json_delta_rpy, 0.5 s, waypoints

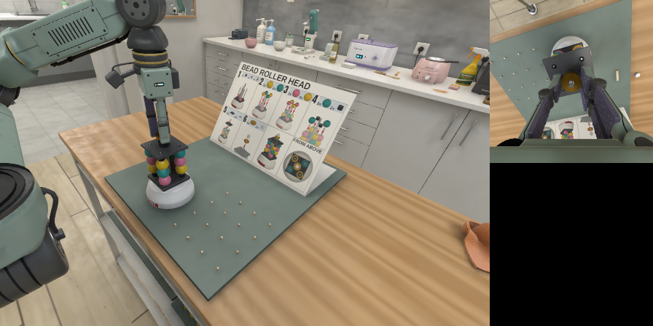R 548 80 201, 0 0 -100, 42 91 0, 29. Base. Camera 241 -349 470, 69 44 -57, 57 -82 6

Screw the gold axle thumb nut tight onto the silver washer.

{"arm": {"position": {"x": 1.1, "y": -1.1, "z": 0.3}, "grip": 0.35}, "base": {"forward": -0.2, "left": 0.4, "turn_left": 0.0}}
